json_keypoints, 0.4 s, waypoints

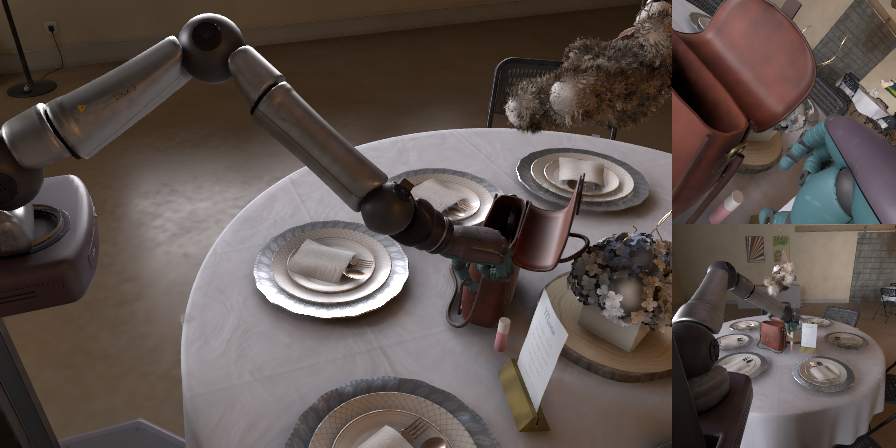R 758 -223 168, 33 -8 -94, 90 -27 34, 25, tips 15 19 125, 15 74 126, 6 43 75, -10 40 66, -21 39 60. Camera 287 -842 788, 26 78 -57, 95 -32 -1
{"arm": {"points": [717.9, -213.1, 280.8, 737.6, -217.1, 160.4, 777.8, -229.2, 175.6], "thumb": [15.2, 19.0, 124.7], "index": [15.0, 74.2, 125.8], "middle": [6.2, 43.3, 74.5], "ring": [-9.8, 40.0, 65.9], "little": [-21.2, 38.6, 59.8]}}

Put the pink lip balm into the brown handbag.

{"arm": {"points": [739.8, -218.1, 217.6, 759.1, -220.5, 97.1, 798.9, -235.1, 112.2], "thumb": [15.2, 19.4, 124.9], "index": [14.9, 74.0, 125.9], "middle": [6.1, 43.3, 74.7], "ring": [-9.9, 40.0, 65.9], "little": [-21.0, 38.5, 59.7]}}
